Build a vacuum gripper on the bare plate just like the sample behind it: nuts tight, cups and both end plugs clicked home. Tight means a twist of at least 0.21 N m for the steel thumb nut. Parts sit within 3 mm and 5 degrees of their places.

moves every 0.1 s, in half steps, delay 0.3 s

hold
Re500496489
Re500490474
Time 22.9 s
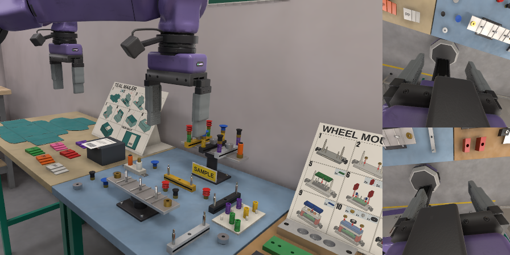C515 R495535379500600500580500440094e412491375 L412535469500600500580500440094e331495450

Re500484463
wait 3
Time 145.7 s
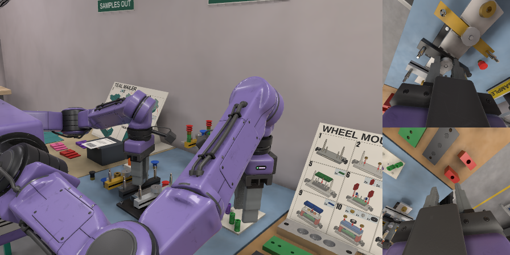C515 R530577378500600500517500402038e485560319 L468596447500600500549500587027e405566497

hold
hold
hold
L500500500500500500511
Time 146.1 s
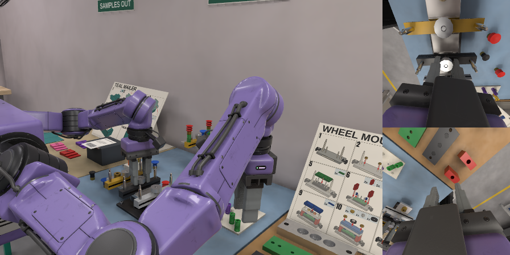C515 R530577378500600500517500402038e485560319 L468596447500600500585500553027e405567496

hold
hold
hold
L498498501502492499500
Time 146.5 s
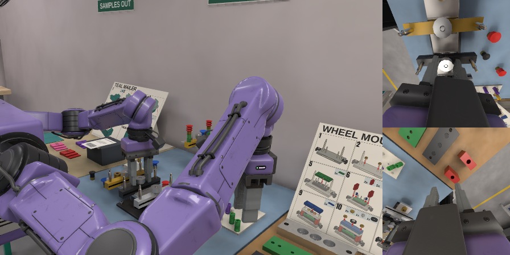C515 R530577378500600500517500402038e485560319 L468596447500600500585500553038e405567496

L498498501500454500500
L500498500500408500500
L500500500499378498500e495448515
L500500500499368498500
L498500501499366498500e492446512
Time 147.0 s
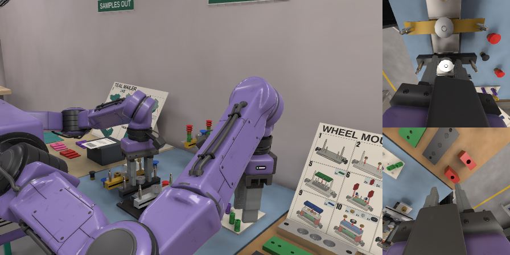C515 R530577378500600500517500402038e485560319 L468596447500600500576500566038e405563497

L500498500498366501500
L500498500498366501500e494448502
L501498502500366500500
L498500501500366500500e494446496
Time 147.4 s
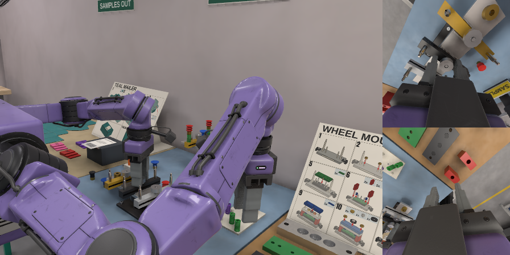C515 R530577378500600500517500402038e485560319 L468596447501600501504499600038e404553499

L498500501500366500500
L500500500497366499500e491446493
L500498500499366498500
L500498500500366500500e492448486
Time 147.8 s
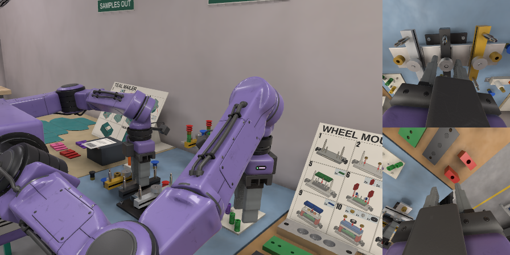C515 R530577378500600500517500402038e485561319 L468596447500600501436500577038e403545499

L500498500500366500500
L500500500498366501500e492448480
L498500501500366500500
L498500501500368500500e489448472
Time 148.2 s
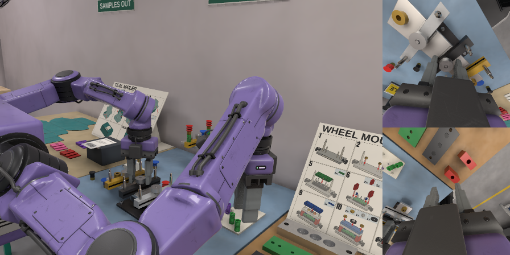C515 R530577378500600500517500402038e485560319 L468596447500600501400500493038e401532496

L500498500500368500500
L500498500497366499500e489454468
L500498500499366498500
L498500501500366500500e490454459
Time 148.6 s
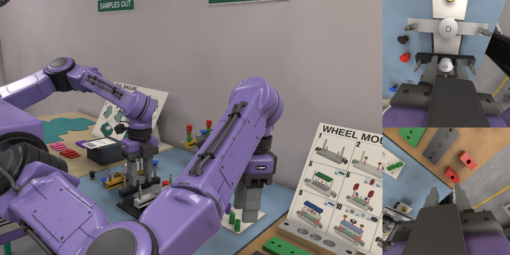C515 R530577378500600500517500402038e485560319 L468596447500600501438501422038e399522491

L500500500500366500500
L500500500498366501500
L500498500499366498500e490460448
L498498501499366498500
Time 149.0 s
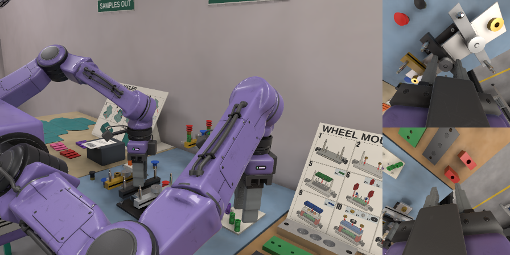C515 R530577378500600500517500402038e485560319 L468596447500600501517501401038e397514483

L498498501499366498500e491474456
L501500502500366500500e495486472
L500500500498368501500e498498490
L500500500500368500500e499500498
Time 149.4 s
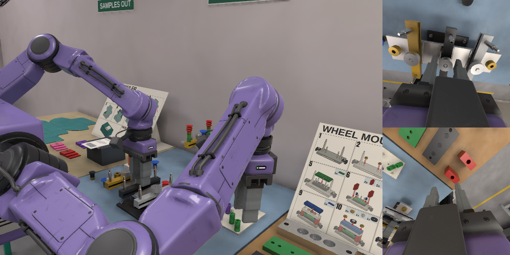C515 R530577378500600500517500402038e485560319 L468596447501600500585500447038e396507474

L500500500499374498500e498500501
L500500500500412500500
L498500501500456500500
hold
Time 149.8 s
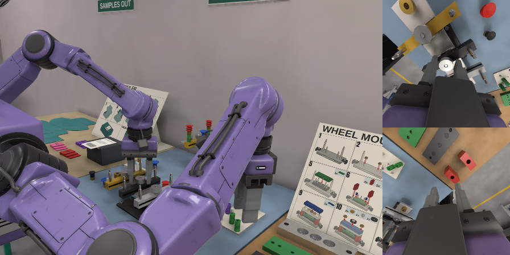C515 R530577378500600500517500402038e485561319 L468596447500600500599500516038e395507472

hold
hold
L500500500500500500462
hold
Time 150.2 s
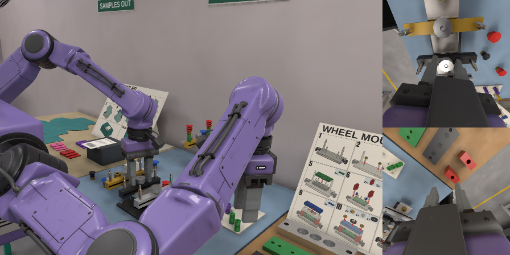C515 R530577378500600500517500402038e485561319 L468596447500600500585500553038e395506472

hold
hold
L500500500500526500500
L500500500500570500500e504518537
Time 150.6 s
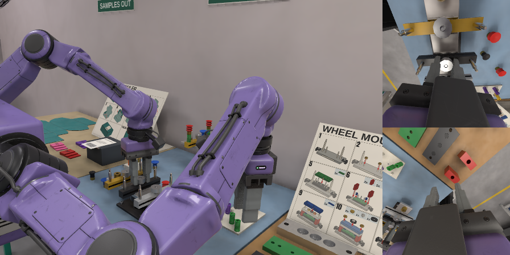C515 R530577378500600500517500402038e485561319 L468596447500600500585500553027e395506472

L500500500500610500500
L500500500500630500500e509538561
L500500500500634500500
L500500500500634500500e511546556
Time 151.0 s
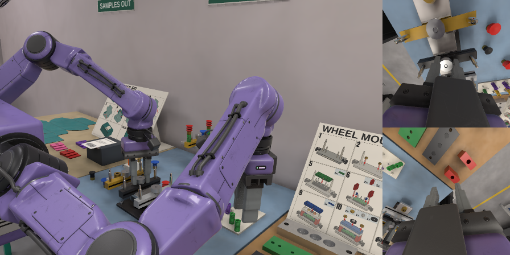C515 R530577378500600500517500402038e485561319 L468596447500600501598500521027e396509476

L500500500500634500500
L500500500500634500500e513552549
L500500500501634502500
L500500500501634502500e511556539
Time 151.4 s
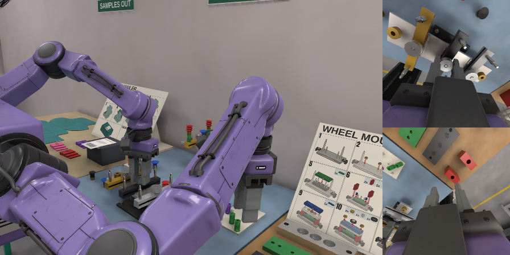C515 R530577378500600500517500402038e485561319 L468596447501600500581500441027e398516486

L500500500500634500500
L500500500500632500500e510556530
L499500498500634500500e510556526
L499500498500634500500e513558521
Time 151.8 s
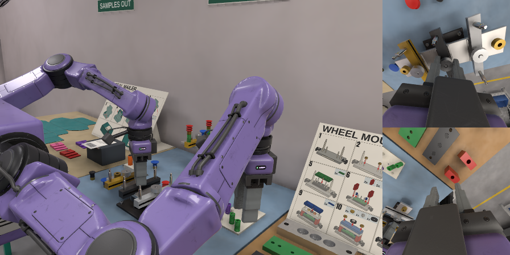C515 R530577378500600500517500402038e485561319 L468596447501600500511500401027e399526493

L499500498500634500500e511558517
L499500498500634500500e510560515
L500500500502634499500
L500500500502634499500e511558506
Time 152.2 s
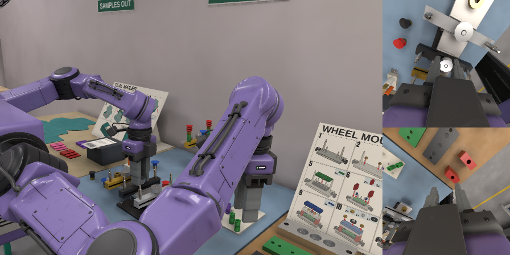C515 R530577378500600500517500402038e485561319 L468596447500600500433500425027e401536498

L500500500502634499500
L499500498502634499500e511562500
L499500498502634499500
L499500498500634500500e509558494
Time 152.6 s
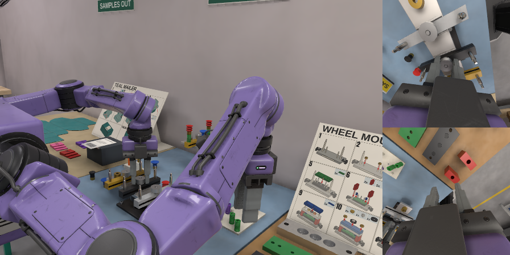C515 R530577378500600500517500402038e485561319 L468596447500600500400500499027e402546500

L499500498500634500500
L499500498500634500500e508558488
L499500498500634500500
L500500500500634500500e505556485
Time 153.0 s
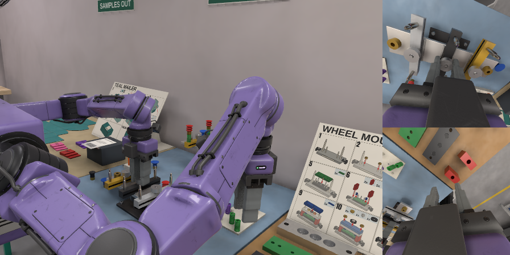C515 R530577378500600500517500402038e485561319 L468596447500600500432500574027e404556499

L500500500500634500500e506536487
L500500500500634500500e503520492
L500500500500634500500e501506497
L500500500502634499500e500498500
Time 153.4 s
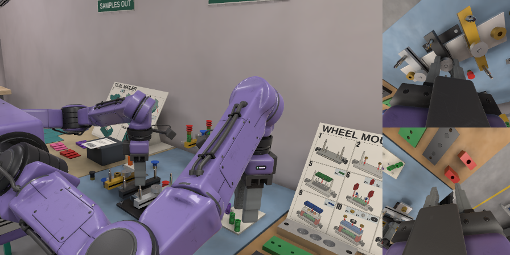C515 R530577378500600500517500402038e485560319 L468596447500600500509500600027e405565497

L500500500502610499500
L500500500502566499500
hold
hold
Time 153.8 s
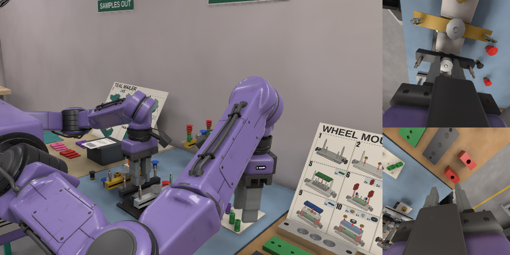C515 R530577378500600500517500402038e485560319 L468596447500600500578500562027e405566497

hold
L500500500500500500511
hold
hold
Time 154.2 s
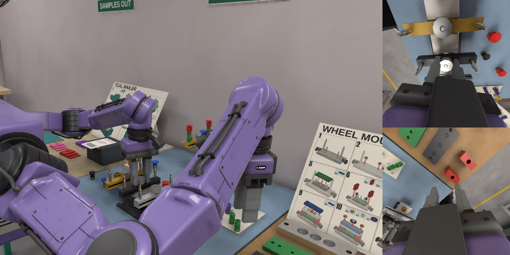C515 R530577378500600500517500402038e485560319 L468596447500600500585500553027e405567496

hold
L500500500502492499500
L500500500502454499500
L500498500500410500500
L498498501499378498500e492446518
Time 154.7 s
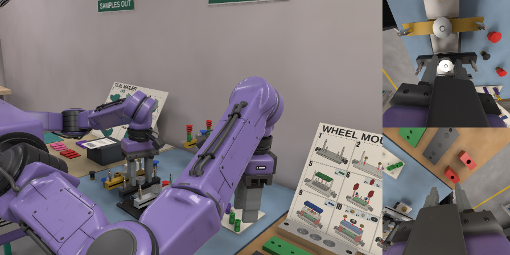C515 R530577378500600500517500402038e485560319 L468596447500600500585500553038e405567496

L498498501499368498500
L498500501499366498500e495448509
L500500500498366501500
L500500500498366501500e494450502
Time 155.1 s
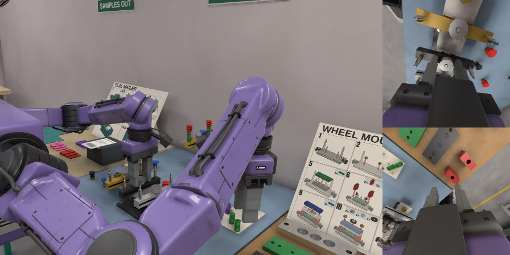C515 R530577378500600500517500402038e485560319 L468596447501600501544499590038e404558499

L501498502498366501500
L500498500499366498500e493448499
L500498500499366498500
L497500499500366500500e491446493
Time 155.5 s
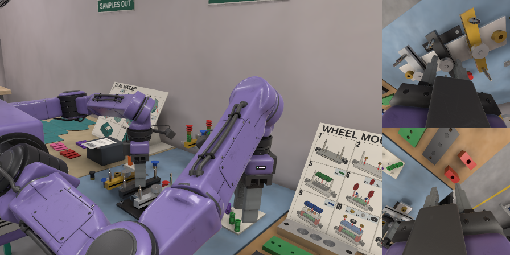C515 R530577378500600500517500402038e485561319 L468596447500600500463500593038e403548499

L498500501500366500500
L500500500498366501500e491444484
L500498500500366500500e491444482
L500498500500366500500
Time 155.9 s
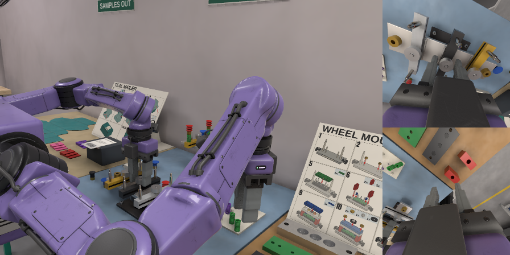C515 R530577378500600500517500402038e485561319 L468596447500600500406500535038e402538498

L500498500500366500500e490446476
L500500500499366498500
L500500500499366498500e488450470
L498498501499366498500
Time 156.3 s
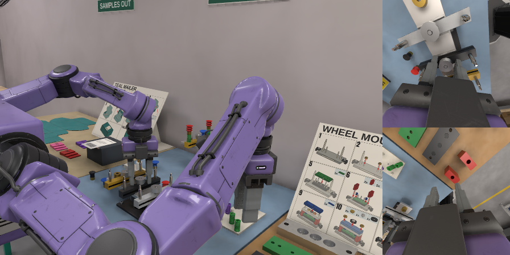C515 R530577378500600500517500402038e485560319 L468596447500600501412500453038e400527494

L498498501498366501500
L498498501498366501500e490454459
L500500500498366501500
L500500500500368500500
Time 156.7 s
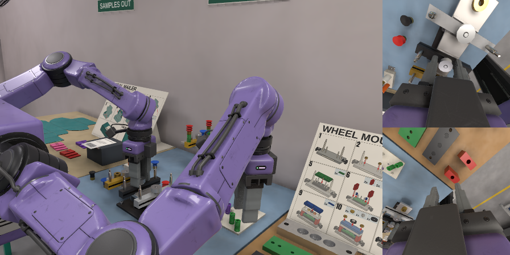C515 R530577378500600500517500402038e485560319 L468596447501600501476501403038e398518487

L501500502500368500500e489460446
L500498500499366498500
L500498500499366498500e492474458
L500498500500366500500e496486474
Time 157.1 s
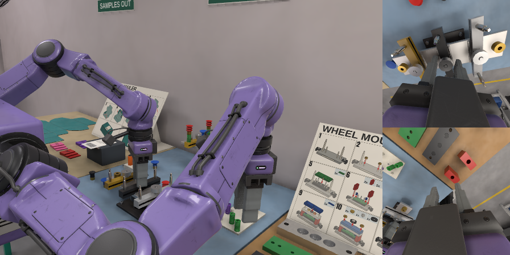C515 R530577378500600500517500402038e485560319 L468596447500600500555500417038e397510478

L498500501500366500500e499496492
L499500503500366500500e499498498
L500500500499374498500e499498498
L500500500499412498500
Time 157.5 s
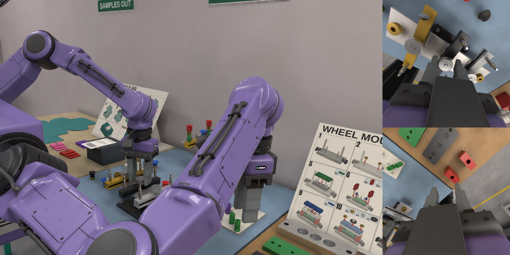C515 R530577378500600500517500402038e485560319 L468596447500600500599500486038e396507472

hold
hold
hold
hold
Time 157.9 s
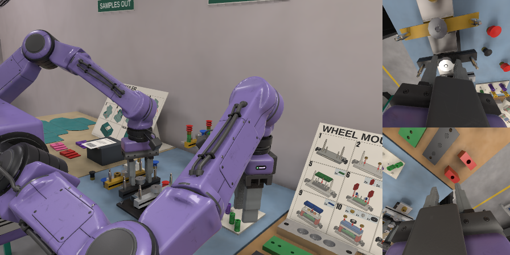C515 R530577378500600500517500402038e485560319 L468596447501600500586499551038e395506472

L500500500500500500462
hold
hold
hold
